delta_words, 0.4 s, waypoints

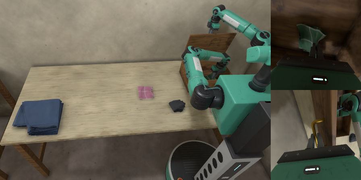R 640 801 1363, 0 100 0, 11 0 -99, 10. L 723 1097 1176, -7 100 -2, 99 8 13, 4. Base. Camera 1169, 3 74 67, 100 -3 0

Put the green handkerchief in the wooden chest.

R up 2 tipaway 0 close 3 L right 22 down 23 away 2 tipleft 1 close 2 B500500500
